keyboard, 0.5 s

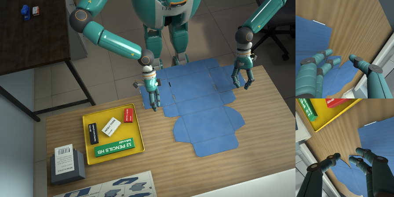R -20 934 468, 14 81 -57, 12 56 82, 29, tips 0 -19 146, 12 35 149, -12 18 147. L 401 934 568, 11 81 -58, 48 -56 -68, 30, tips 0 19 146, 12 -38 149, -12 -18 146. Base. Camera 1774, -5 88 48, 100 6 0

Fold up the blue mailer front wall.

R> r12 w9 z56 thumb 0 -22 0 index 0 1 1 middle 0 21 0 L> a4 r12 w8 z54 thumb 0 22 0 index 0 2 0 middle 0 -22 0
